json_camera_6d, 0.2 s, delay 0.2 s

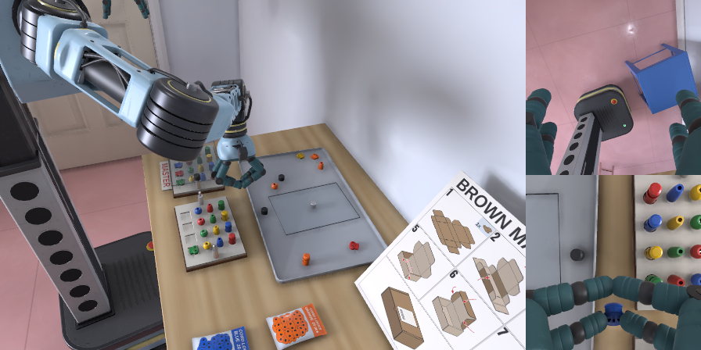R -52 33 881, 9 93 37, -96 18 -22, 0, tips 19 -6 107, 19 6 107, -19 13 110, -19 -13 109. L -468 -556 1277, -1 76 65, 100 -4 6, 112, tips 19 66 131, 19 -66 131, -19 -66 131, -19 66 131. Base. Camera 660, 1 -76 -65
{"right": {"position": [-0.052, 0.033, 0.881], "rotation": [0.273, 0.333, -0.902, -0.958, 0.182, -0.223], "gripper": 0.000, "thumb": [0.019, -0.006, 0.107], "index": [0.019, 0.006, 0.107], "middle": [-0.019, 0.013, 0.110], "ring": [-0.019, -0.013, 0.109]}, "left": {"position": [-0.468, -0.556, 1.277], "rotation": [-0.071, -0.650, 0.756, 0.997, -0.036, 0.063], "gripper": 0.112, "thumb": [0.019, 0.066, 0.131], "index": [0.019, -0.066, 0.131], "middle": [-0.019, -0.066, 0.131], "ring": [-0.019, 0.066, 0.131]}, "base": [0.000, 0.000, 0.000]}

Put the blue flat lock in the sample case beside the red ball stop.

{"right": {"position": [-0.086, 0.048, 0.863], "rotation": [-0.052, 0.347, -0.936, -0.998, -0.043, 0.040], "gripper": 0.000, "thumb": [0.019, -0.006, 0.108], "index": [0.019, 0.007, 0.108], "middle": [-0.019, 0.010, 0.108], "ring": [-0.019, -0.010, 0.107]}, "left": {"position": [-0.468, -0.556, 1.278], "rotation": [-0.071, -0.651, 0.756, 0.997, -0.036, 0.063], "gripper": 0.112, "thumb": [0.019, 0.066, 0.131], "index": [0.019, -0.066, 0.131], "middle": [-0.019, -0.066, 0.131], "ring": [-0.019, 0.066, 0.131]}, "base": [0.000, 0.000, 0.000]}
